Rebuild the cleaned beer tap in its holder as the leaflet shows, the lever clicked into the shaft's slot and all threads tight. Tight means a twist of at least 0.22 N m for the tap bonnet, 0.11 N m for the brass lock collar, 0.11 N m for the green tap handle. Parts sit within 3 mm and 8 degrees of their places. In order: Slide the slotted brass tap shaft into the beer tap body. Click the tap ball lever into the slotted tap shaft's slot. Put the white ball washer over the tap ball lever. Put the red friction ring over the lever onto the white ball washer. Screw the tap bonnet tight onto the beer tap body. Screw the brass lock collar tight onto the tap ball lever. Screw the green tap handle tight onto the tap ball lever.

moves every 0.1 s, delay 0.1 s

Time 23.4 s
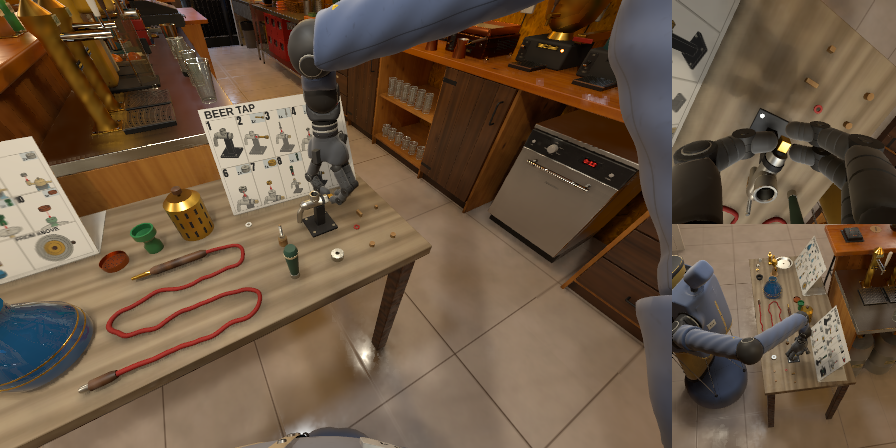C545 R496611385506599487580487441012t500481657i515511658m485518661e581487348 E502545

R495475499502500501500
R491466494507500503500
R482464484510500505500
R469470472511501506500i500501500e508483488
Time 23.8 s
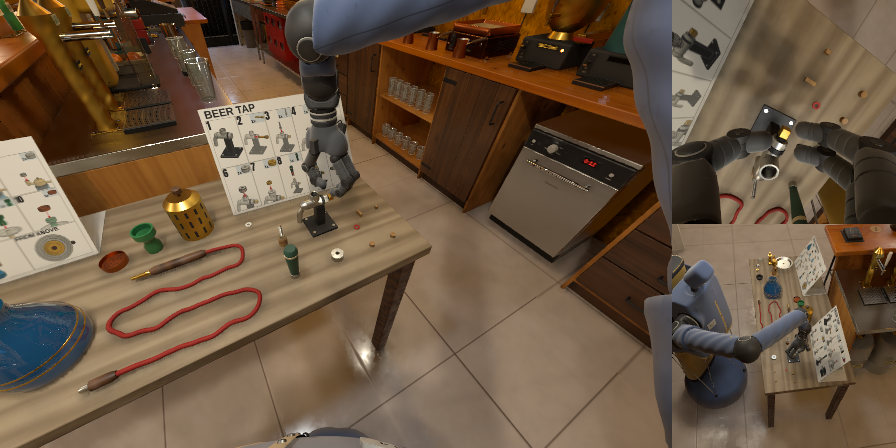C545 R493600384503600494580493441026t500475658i515522660m485523661e585480344 E502545

R458480465509501505500e493487494
R453491463505501503500e478494501
R453501464500502501500e467502508
R454510465497502499500e460507511
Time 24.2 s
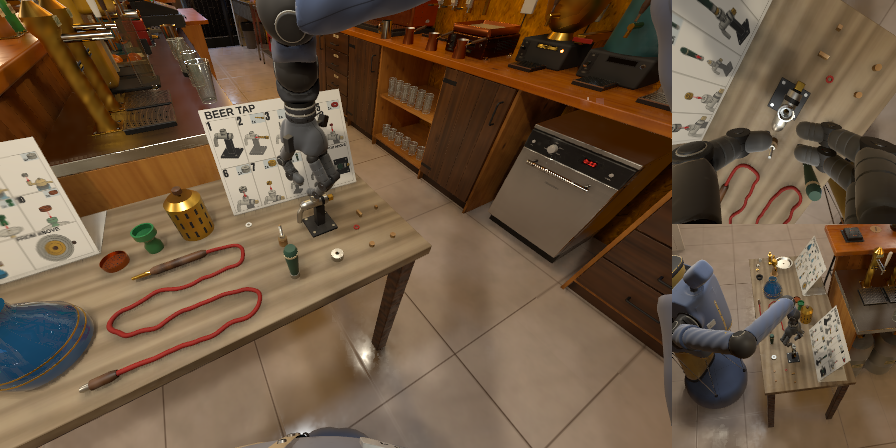C545 R476594371498600504579504439026t500475658i515523660m485523661e577476343 E502545

R462518470496501499500e463512513
R472525477497500499500
R484525486
R493521494
